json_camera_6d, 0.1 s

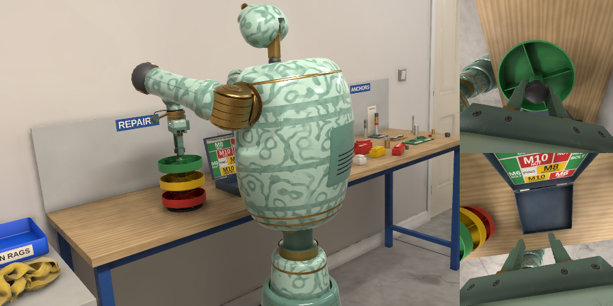R 44 -81 1749, 8 97 21, 77 -19 61, 48. L -188 -7 1609, 8 97 21, -34 -17 93, 40. Base. Camera 532, -8 -97 -21
{"right": {"position": [0.044, -0.081, 1.749], "rotation": [-0.637, -0.115, 0.762, 0.767, -0.195, 0.611], "gripper": 0.048}, "left": {"position": [-0.188, -0.007, 1.609], "rotation": [-0.938, 0.143, -0.314, -0.337, -0.173, 0.926], "gripper": 0.040}, "base": [0.000, 0.000, 0.000]}

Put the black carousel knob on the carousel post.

{"right": {"position": [0.044, -0.081, 1.749], "rotation": [-0.637, -0.115, 0.763, 0.767, -0.195, 0.611], "gripper": 0.048}, "left": {"position": [-0.189, -0.006, 1.610], "rotation": [-0.938, 0.143, -0.314, -0.336, -0.173, 0.926], "gripper": 0.030}, "base": [0.000, 0.000, 0.000]}
